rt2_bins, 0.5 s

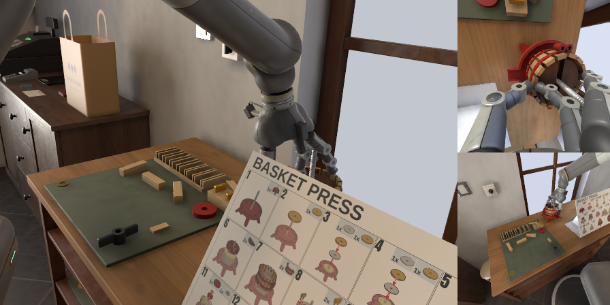R 671 189 949, 24 8 -97, 91 32 25, 1, tips 0 -13 175, 30 100 175, 0 11 178, -30 95 176. Base. Camera 345 -508 1316, 25 89 -38, 97 -26 3

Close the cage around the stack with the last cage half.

0 127 129 141 128 128 128 255 128 128 128 128 128 128 128 128 128 128 128 128 128 128 128
